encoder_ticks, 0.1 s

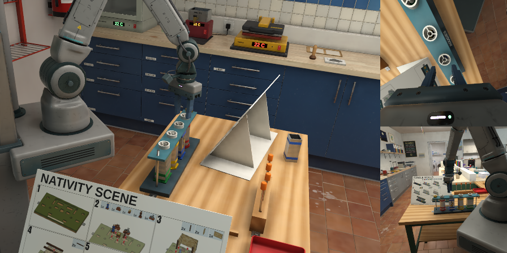R joints -1 20 -23 126 13 36 133, 427 -129 185, 0 0 -100, -28 96 0, 39. Torso joints 575. Base. Camera -248 -1070 714, 54 71 -45, 82 -57 8
2041,2276,1789,3485,2193,2455,3557,39,575,0,0,2048

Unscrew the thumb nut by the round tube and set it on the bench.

1945,2312,1760,3429,2232,2481,3780,39,575,0,0,2048
